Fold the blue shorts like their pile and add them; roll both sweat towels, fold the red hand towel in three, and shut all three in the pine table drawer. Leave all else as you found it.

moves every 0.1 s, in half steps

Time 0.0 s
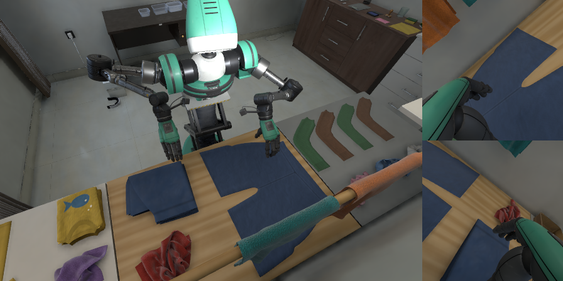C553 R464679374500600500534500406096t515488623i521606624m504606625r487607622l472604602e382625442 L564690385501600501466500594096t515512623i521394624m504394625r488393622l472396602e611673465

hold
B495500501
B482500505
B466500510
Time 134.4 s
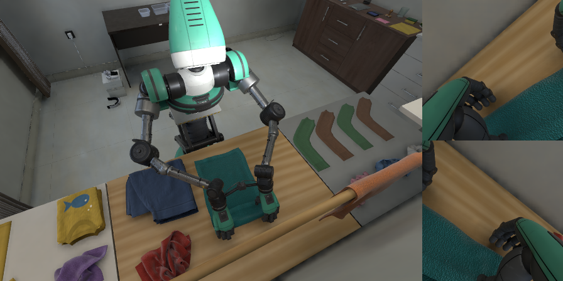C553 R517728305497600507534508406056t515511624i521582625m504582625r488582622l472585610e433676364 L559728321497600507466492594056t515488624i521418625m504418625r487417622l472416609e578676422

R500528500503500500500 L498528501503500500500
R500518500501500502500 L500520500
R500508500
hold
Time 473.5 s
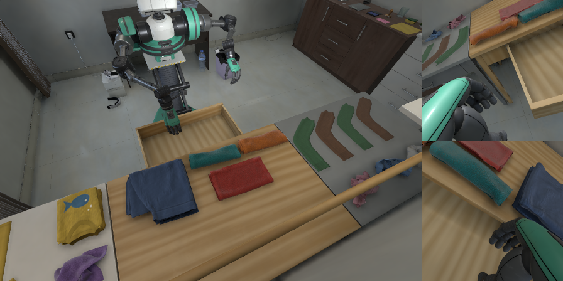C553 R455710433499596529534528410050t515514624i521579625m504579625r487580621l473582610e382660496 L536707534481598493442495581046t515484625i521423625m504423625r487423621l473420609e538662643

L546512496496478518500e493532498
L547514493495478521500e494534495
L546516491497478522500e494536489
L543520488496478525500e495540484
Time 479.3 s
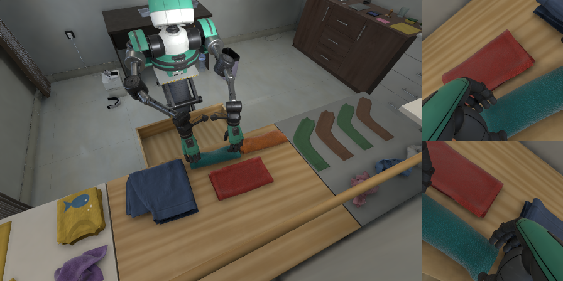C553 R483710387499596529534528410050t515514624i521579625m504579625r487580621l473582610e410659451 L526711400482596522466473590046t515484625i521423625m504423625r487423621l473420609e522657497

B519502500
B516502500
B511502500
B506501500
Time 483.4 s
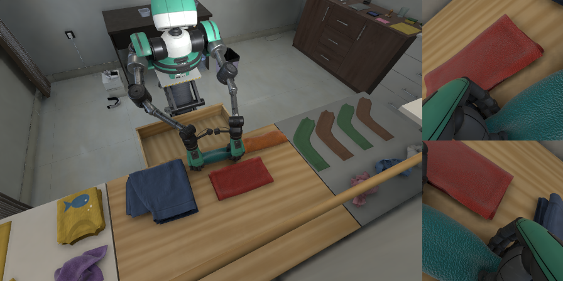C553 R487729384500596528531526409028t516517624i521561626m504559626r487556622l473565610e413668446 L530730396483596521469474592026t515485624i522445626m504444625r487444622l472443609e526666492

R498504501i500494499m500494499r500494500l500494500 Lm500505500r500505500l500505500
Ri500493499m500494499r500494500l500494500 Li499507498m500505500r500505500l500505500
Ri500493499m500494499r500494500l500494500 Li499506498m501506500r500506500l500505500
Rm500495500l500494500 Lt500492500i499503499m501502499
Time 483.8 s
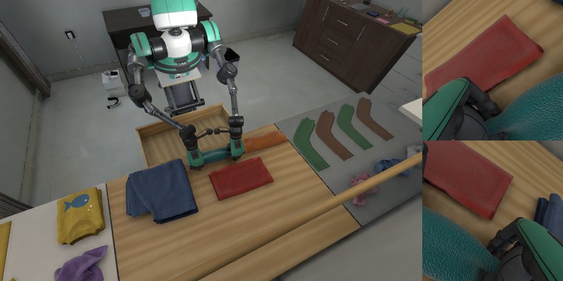C553 R487729384500596527531526409024t515515625i521555626m504553626r487550622l473557610e413668446 L530729396483596521469474592023t515487624i521449626m504449626r487450622l472449609e526666492

Ri500494500m500495500l500494500 Lt501479497i499510496m501504497
Ri500494500m500494500l500494500 Lt502465492i498517493m500507496
Ri500493498 Lt503457486i497522489m500510494
R498504501500500500500t500516498i499494498m500497498 Lt503462487i497520490m501510495
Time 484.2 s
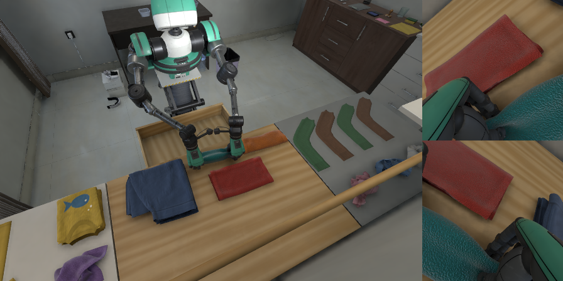C553 R487728384500596527531526409021t515514625i521551626m504549627r487547622l472550610e413668446 L529729396483596521469474592011t515478624i521452625m503451625r487452622l472451609e526666492

Rt502531494i498489495m500494496 Lt504462486m502511495
Rt503543488i498483492m501491494 Lt504461486m502512495
Rt504542485i498480490m501489494
Rt504541485i499480490m500488494 Lt504461485
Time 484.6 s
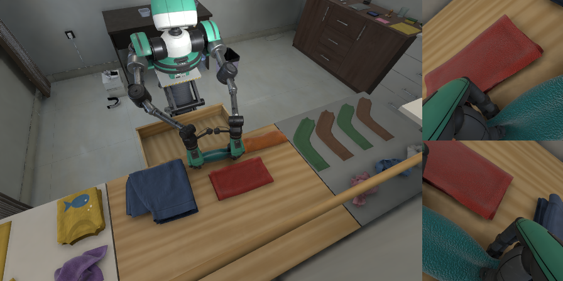C553 R487728384500596527531526409011t515522625i520549625m507548626r487548622l472549610e413668446 L529729396483596521469474592010t516476624i522452625m505451625r487452622l472451609e526666492

R499508498 Lt504460485
Rt504540485i497479490 L503508500
Rt504541485
Rt504541484
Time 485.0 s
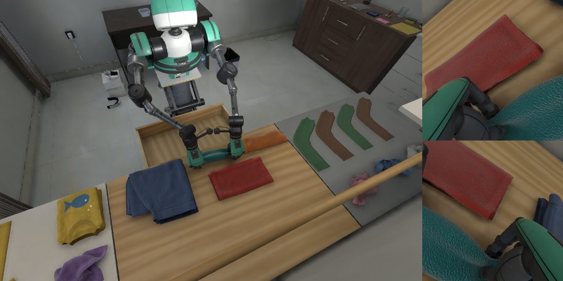C553 R487728384500596527531526409011t515522625i521548625m507548626r487548622l472549610e413668446 L529729396483596521469474592010t516476624i522452625m505451626r487451622l472451609e526666492

R498510501t504543484
L502508499
hold
hold
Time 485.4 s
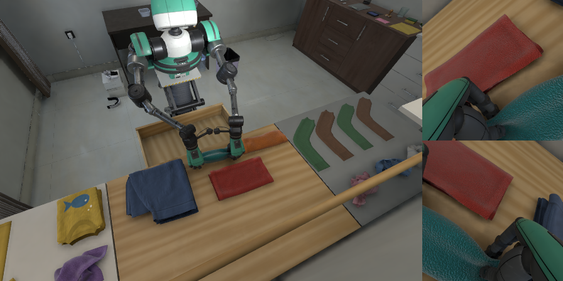C553 R487728384500596527531526408010t515523625i522548625m507548626r487548622l472549610e413668446 L529729396483596521469474592010t516476624i522452625m505451626r487451622l472451609e525666492

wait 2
R499512498 L503510500
hold
R498512501
L502510499
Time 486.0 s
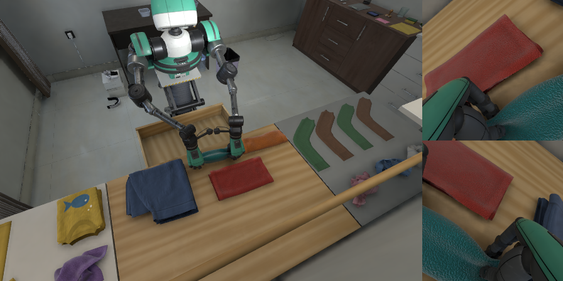C553 R487728384500596527531526408010t515523625i522548625m507548626r487548623l472549610e413668446 L529729396483596521469474592010t516476624i522452625m505451626r487451622l472451609e525666492

hold
hold
hold
hold
R498498501 L503496500
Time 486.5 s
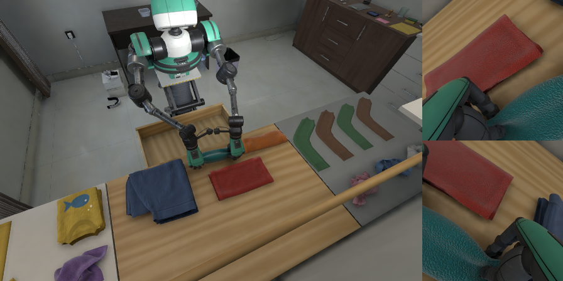C553 R487728384500596527531526409010t515523625i522548625m507548626r487548623l472549610e413668446 L529729396483596521469474592010t516476624i522452625m505451626r487451622l472451609e525666492

R498482504 L501480502
R496462508 L500462507500500500500
R492446513e473474490 L496446515
R489440526 L492440526
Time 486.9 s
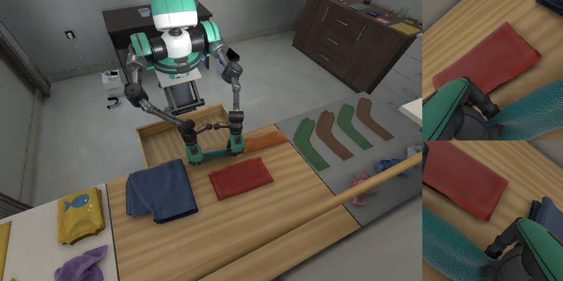C553 R486722385500596527531526408010t515523625i522548625m507549626r487548623l472549610e409665445 L529723397484596522469474592009t516475624i522452625m505451626r487451622l472451609e533666495

R484446536 L487444537e559494529
R482454546 L484452546
R481462551 L482462553
R481476551 L482476556
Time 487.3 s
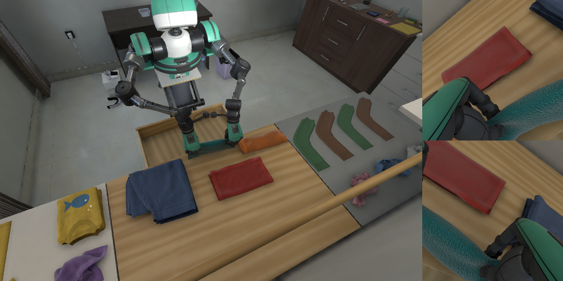C553 R483711396500596527531525408010t515523625i522548625m507549626r487548623l472549610e399662444 L525712408484596521469475592009t516475624i522452625m505451626r487451622l472451609e545666502

R484488549501498502500 L484488556501498502500
R490496550503496500500 L488494561
R495496551502496499500 L491496566503496500500
R499496553500496500500 L494496566e540504545
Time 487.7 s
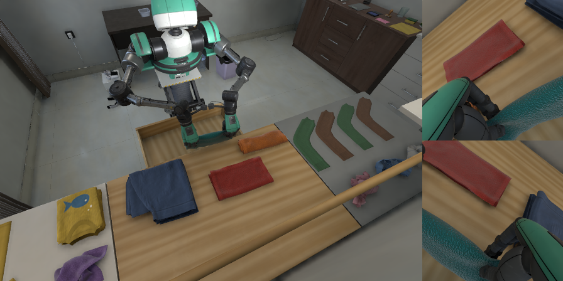C553 R481710406500596527533525409010t515523625i522548625m507549626r487548623l472549610e393663445 L523711421484596521467475591009t516475624i522452625m505451626r487451622l472451609e554669510

R502496553501496502500 L495498568501496502500
R502498553503496500500 L498498568501496502500
R502500553502496499500e488498501 L500500567
R500500554500496500500e488496501 L499500566503498500500
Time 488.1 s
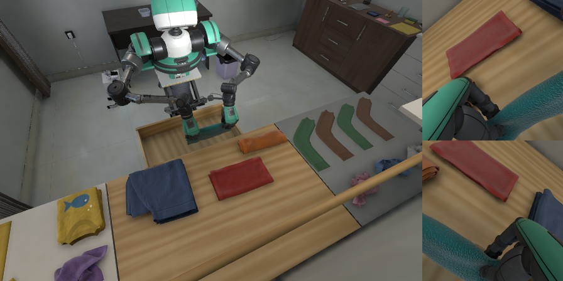C553 R481710418499596527535525410010t516523625i522548625m507549626r487548623l472549610e390663445 L522710435483596520465475590009t515475624i522452625m505451626r487451622l472451609e562670521

R499502556 L497502564503496500500
R499508556501498502500 L498508561
R498514558 L499514560501498502500
R498520558502498499500 L499520560
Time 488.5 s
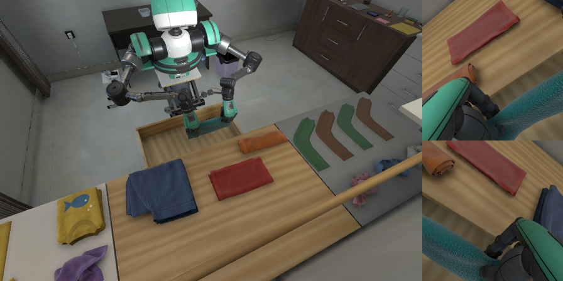C553 R481712430498596527536526410010t516523625i522549625m507549626r487548623l472549610e388664446 L522712448482596520463475589009t515475624i522452625m505451626r487451622l472451609e567671530

R498524558502498499500 L499524560501498502500
R499528560 L501528559
R501530559500498500500 L503532558502498499500
R502530556500496500500e502510503 L502532553e513496545
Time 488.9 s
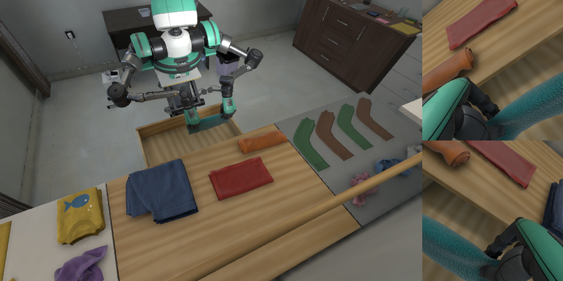C553 R481718442498596527538526411010t516523625i522549625m507549626r487548623l472549610e387668447 L522719460482596520462475589009t515475624i522452625m505451626r487451622l472451609e571672541

R500528550 L503528545500498500500e512494541
R499522536 L502522533
R499516526 L501518524
R499508513 L501508512
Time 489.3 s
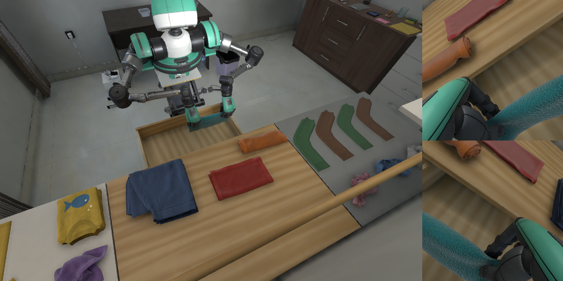C553 R481722449498596527538525411010t516523625i522549625m507549626r487548623l472549610e387670447 L522723467482596520462475589009t515475624i522452625m505451626r487451622l472451609e573672548

hold
R500500500
hold
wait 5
R498506504 L499506506
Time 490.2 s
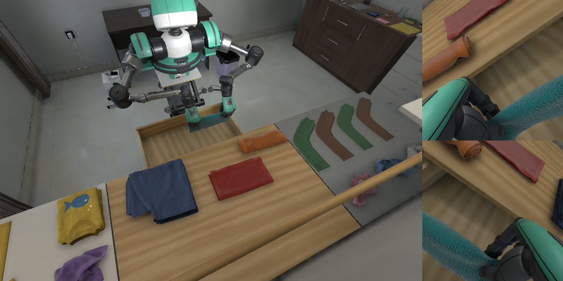C553 R482722449498596527538526411010t516523625i522549625m507549626r487548623l472549610e387670448 L522723467482596520462475589009t515475624i522452625m505451626r487451622l472451609e573671549

R496514511 L498514511
R495522516 L495522516
R494528519 L494528519
R493532520 L494534519
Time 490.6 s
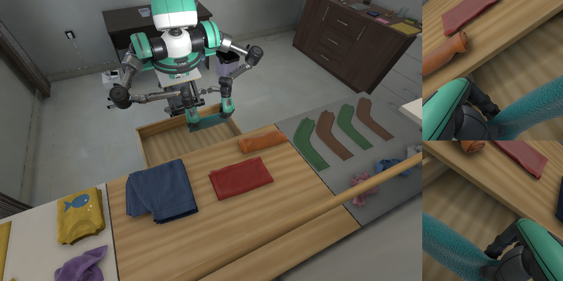C553 R481727452498596527538526411010t516523625i522549625m507549626r487548623l472549610e387672448 L521728470482596520462475589009t515475624i522452625m505451626r487451622l472451609e573672551

R493534518 L496534518
R495534514 L497534512
R497534510 L497534510
R498536504501500502500e501508504 L499536506
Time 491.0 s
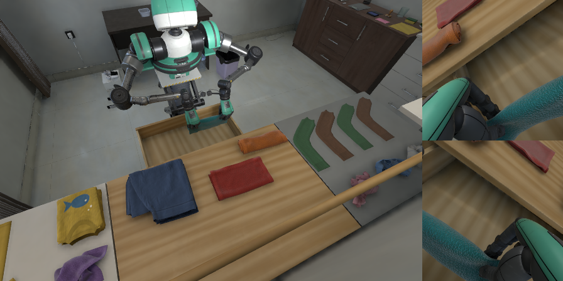C553 R480734455498596527538526411010t516523625i522549625m507549626r487548623l472549610e386676450 L521735473482596520462475589009t515475624i522452625m505451626r487451622l472451609e572675553

R498538501e502506503 L500538503503500500500
R500536500503500500500 L500538500
R500538500 L500538500
R500534497 L502534496501500502500
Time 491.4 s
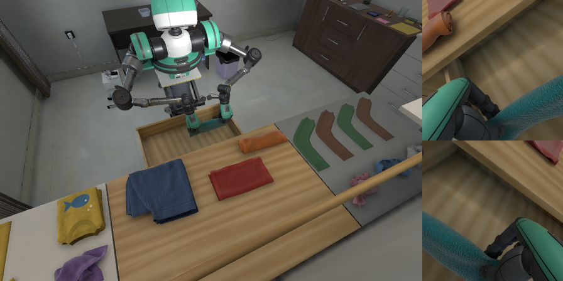C553 R480742455497596528538527412010t516523625i522549625m507549626r487548623l472549610e387678451 L520743473482596521462473589009t515475624i522452625m505451626r487451622l472451609e571677553

R501530494503500500500 L504530495504498502500
R505526486 L508526487
R511526477504500502500 L509524478503500500500
R513524471 L513524471504500502500
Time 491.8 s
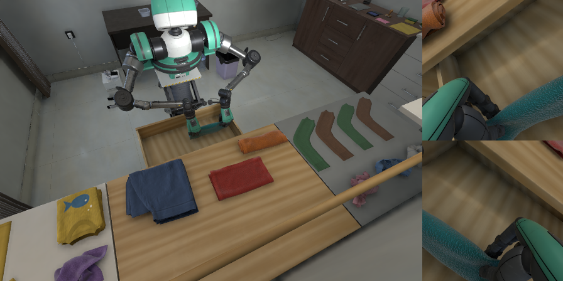C553 R481749453496595530538529412010t516523625i522549625m507549626r487548623l472549610e389680451 L522749470481595523462471588009t515475624i522452625m505451626r487451622l472451609e570680550

R513522468503500500500 L515522467
R513522468503500500500 L513522468501500502500
R513522471504498502500 L511522472503500500500e494504475
R511522472 L513522473504500502500
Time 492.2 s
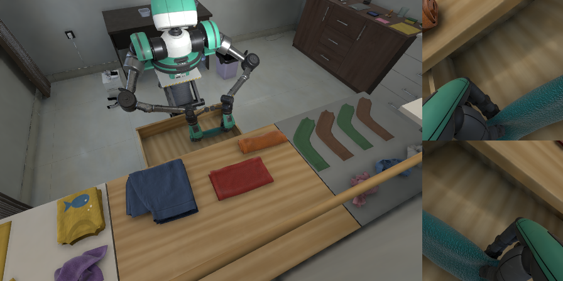C553 R484754446495594533538532413010t516523625i522548625m507549626r487548623l472549610e392682451 L524755464479594525462468587009t515475624i522452625m505451626r487451622l472451609e568682545

R511522472503500500500 L513522471
R510522473 L513522473503500500500
R511522474501500502500e522500499 L513520473503500500500
R511520477501500502500 L509518476
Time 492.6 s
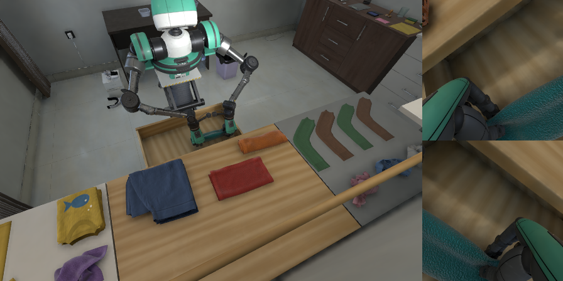C553 R486759440494594534538534414010t516523625i522548625m507549626r487548623l472549610e397683451 L527759458479594528463466586009t515475624i522452625m505451626r487451622l472451609e565684540

R509516478 L509516478
R505512484 L507514485
R505508486 L504510489
R502506493 L504506495
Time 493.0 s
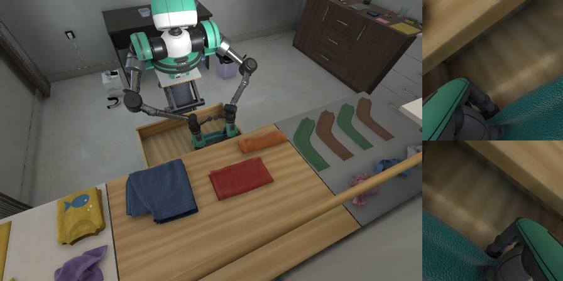C553 R488761437494593535538535414010t516523625i522549625m507549626r487548623l472549610e399683452 L528762455478594528463465586009t515475624i522452625m505451626r487451623l472451609e564685537

hold
hold
R500502500
R500500500500500500500 L500500500500500500500
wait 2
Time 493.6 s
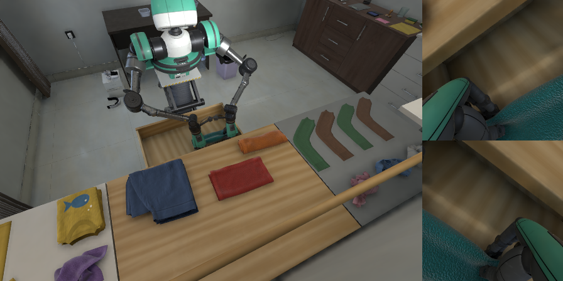C553 R488761436494593535538535414010t516523625i522549625m507549626r487548623l472549610e400683452 L528762454478593528463465586009t515475624i522452625m505451626r487451623l472451609e563685537

hold
Rt503542484 Lt504462485
Rt502535488i498488494m498494495r500504500l498505501 L502502499t503468489i498512494m499505496r500496500l499495501
Rt500515496i499508500m498511499r500513501l497516502 Lt501488497i499492500m498489500r499482502l497483502
Rt499495500i499524501m498526500r499526500l499528500 Lt500507500i500475501m499472501r499476500l499475501
R500502500t499489500i498526500m498525499r501521499l501523499 Lt499513500i500474499m500478499r500477499l501476499
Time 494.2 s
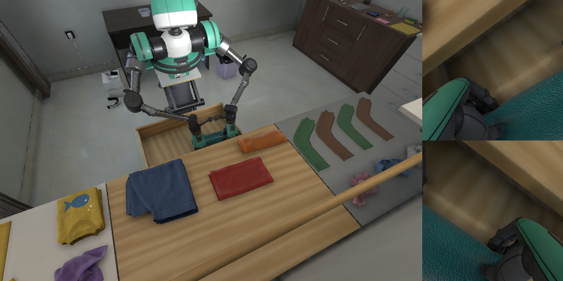C553 R488761436494593535538535414025t516525624i522565627m505566627r486567623l470570611e400683452 L529762454478593528463465586026t516475624i522436626m503432627r486432624l470432611e563685537

Rt499486500i498521498m498520498r502515498 Lt499515500i498478498m501485497r502486498
Rt499488499i499512498m499509499r501509498l502507499 Lt499512500i499489499m501492498r502492499l502491498
Ri500503500m500502500r500505499l501504499 Lt500508500i499497500m500496500r501497499
Ri501499500
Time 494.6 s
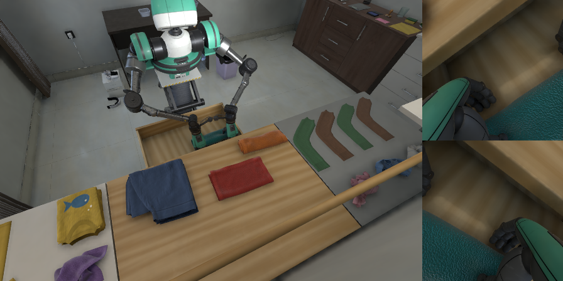C553 R488761436494593535538535414053t515512624i521580625m504579625r487579621l472580609e400683452 L529762454478593528463465586053t515489624i521420625m504421625r488421622l473419609e563685537

Lt500502500
Li500501500
Rt500501500 Lt500499500
R500498500 Lt500498500
Rt500502501 L500498500t500497500
R502496499t500503501 Lt500496500
L502498499
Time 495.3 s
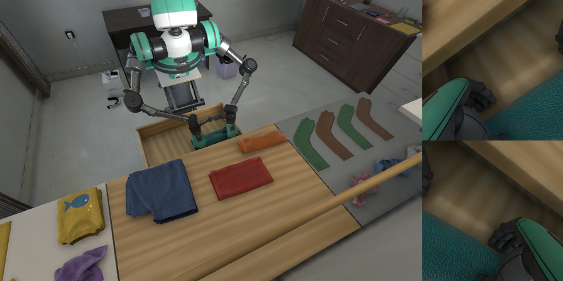C553 R488761436494593535538535414050t515513624i521578625m504578626r487579621l472581609e399683452 L529762454478593528463465586051t515487624i521422625m504421626r488421621l473419609e563685537

Rt500503500 L502498499t500496500
R499498498t500503500 L502496499
Lt500497500
R502496499 L499498498t500497500
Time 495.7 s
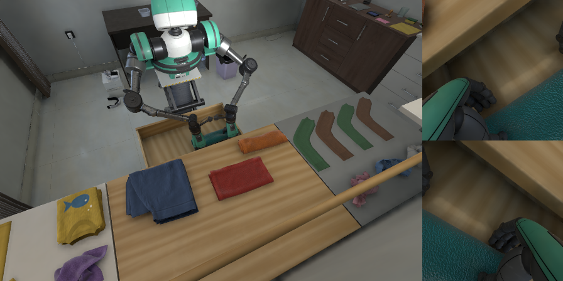C553 R488761436494593535538535414048t515515625i521578625m504578626r487579621l472581609e399683451 L529761454478593528463465586049t515485624i521422625m504421626r488421621l473419609e564685537

L499498498
R502498499
R499498498 L502498499
Rt501500500 L502498499t500499501
R500496500t500499500 L500496500
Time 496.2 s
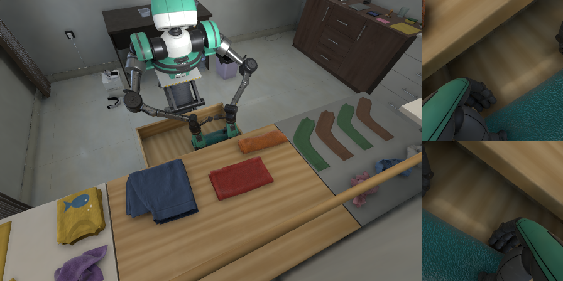C553 R488760436494593535538535414048t515516625i521578625m504578626r487579621l472581609e399683451 L529761454478593528463465586047t515484624i521422625m504421626r488421621l473419609e564685537

R498484501496500498500 L498484501496498498500
R497468502492500496500 L495470504493498498500
R494450505489500496500 L493450508489500496500t500501499
R490432507489500496500 L490432507488502494500
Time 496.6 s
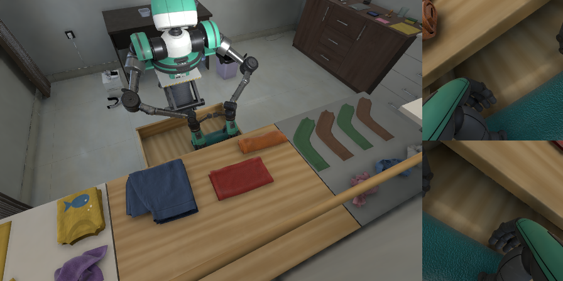C553 R487754436496595530538529413048t515515625i521578625m504578626r487579621l472581609e396681451 L528755454480595524462470587047t515483625i521422625m504421626r488421621l473419609e565683539

R490422507489500496500 L490420507489500496500
R491418504493500498500e476464488 L489418506493500498500t500501500
R490420503496500498500 L490418503496500498500
R489420498497500500500 L490420500496500498500
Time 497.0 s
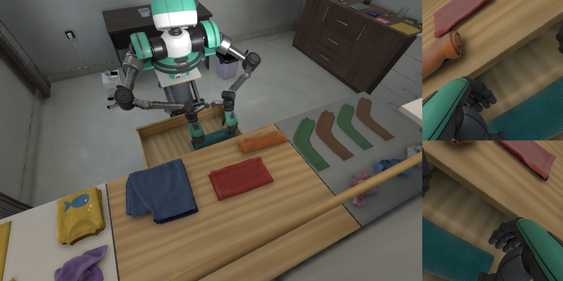C553 R486737437499597524539523411048t515515625i521578625m504578626r487579621l472581609e391674449 L526738455483597517461477589048t515485624i521422625m504421626r488421621l473419609e569678542

R488428497497500500500 L488428497e508474491
R488436494 L488436494499502498500
R492458496500500500500 L494458495
L496482498
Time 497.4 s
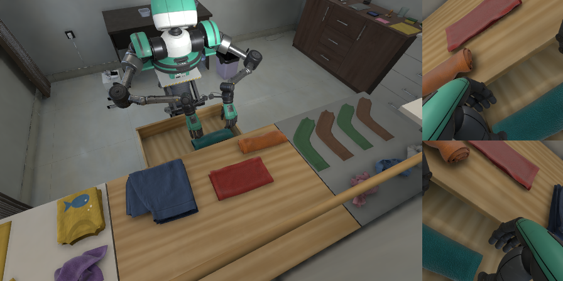C553 R483724436499597523539521410048t515515625i521578625m504578626r487579621l472581609e388670447 L524725454484597516461479590048t515485624i521422625m504421626r488421621l473419609e570674540

R501498502500500500500 L500498500
hold
R500500500t500499500i500502501m500502500r500502500l500502500 L502498499t500502500i500498500m500499500r500498500l500499500
R499482481t500498500 L499482481m500498500l500498500
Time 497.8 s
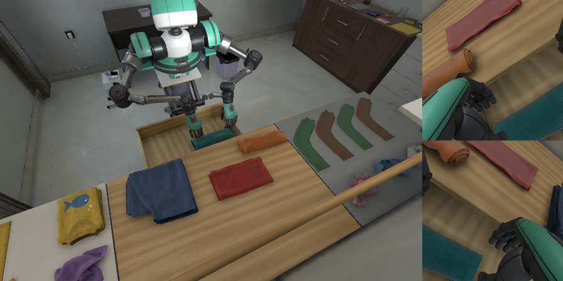C553 R483724436499597523539521410049t515515625i521579625m504579626r487579621l472581609e388669447 L524725454484597516461479590049t515485624i521421625m504421626r488421621l473419609e570674540

R498460457i500501500 L496460458
R501452434501502502500t500499500 L498450437501502502500
R503456423e514472489 L501454424
R506466421503502500500 L505466422501502502500
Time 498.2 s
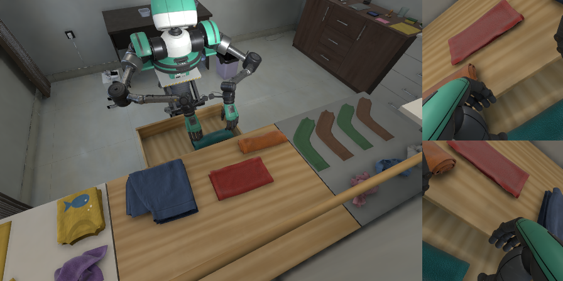C553 R483715424499597524538522410052t515513624i521580625m504580626r487580621l472582609e389665446 L524716442483597517462478590052t515486624i521420625m504420626r488420621l473417609e566672529

R506476424 L506478424
R505484429500502500500 L505486426500502500500
R505490432500502500500 L507490428502502499500e467484445
R507492432500504500500 L508492427e462482446
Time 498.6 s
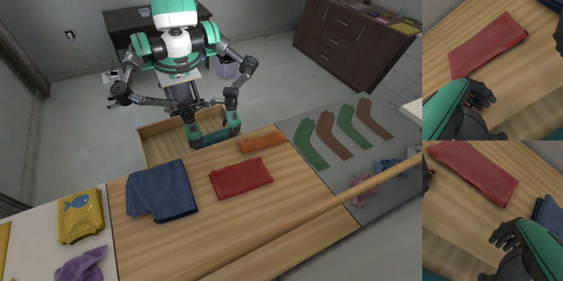C553 R485712409499597525537524410052t515513624i521580625m504580626r487581621l472582609e394663445 L525712426483597519464476590052t515486624i521420625m504419626r488420621l473417609e559670517

R509494431 L510492426500502500500e457484445
R509494431501502502500 L511496424501502502500e451484444
R509496431 L513496423501502502500e445480442
R508496437500502500500 L513498426e440478445
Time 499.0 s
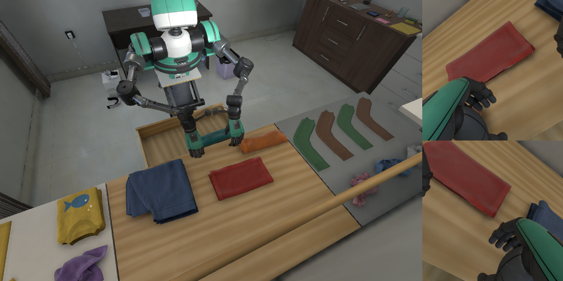C553 R486711394498596527535526410052t515513624i521580625m504580626r487581621l472582609e403661444 L528711410482596521465474590052t515486624i521420625m504419626r488419621l473417609e549666504

R508498444500504500500 L511498434e438474449
R507498455 L509500451499502498500
R506496468 L508500464
R503498483 L505500479
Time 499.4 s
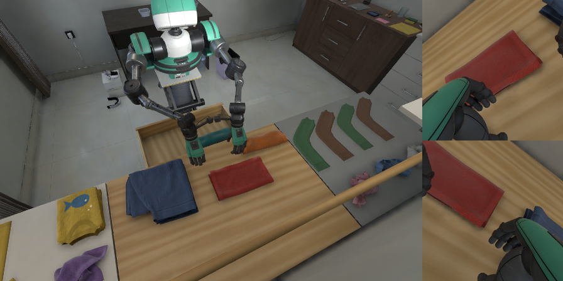C553 R488710384499596528534526410052t515513624i521580625m504580626r487581621l472582609e411660444 L530711399483596521467474591052t515486624i521420625m504419626r488419621l473417609e536661495

L501498492
R500500500
hold
hold
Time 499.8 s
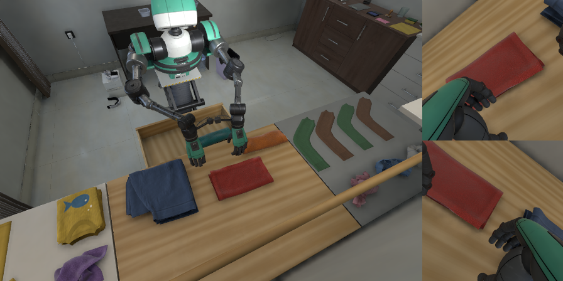C553 R488710383499596527534526410052t515513624i521580625m504580626r487581621l472582609e412660444 L530711397483596521466474591052t515486624i521420625m504419626r488419621l473417609e535660495

B500504500
B501514500
B502526500
B503538500
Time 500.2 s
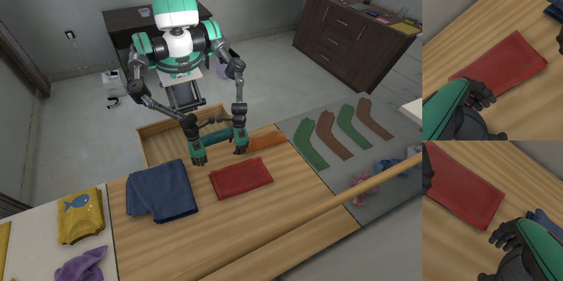C553 R492710385500596527534526409052t515513624i521580625m504580626r487581621l472582609e417660446 L534711399484596521466475591052t515486624i521420625m504419626r488419621l473417609e540661496

B504547501
B505555501
B505561501
B505565500
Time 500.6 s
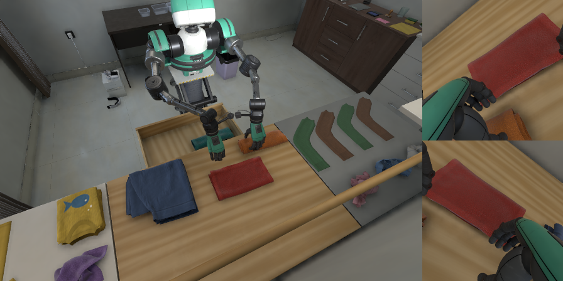C553 R515710392499596527534526410052t515513624i521580625m504580626r487581621l472582609e439660453 L557711406483596521466475591052t515486624i521420625m504419626r488419621l473417609e561661504

B505567500
B505567500
B505565501
B505560501
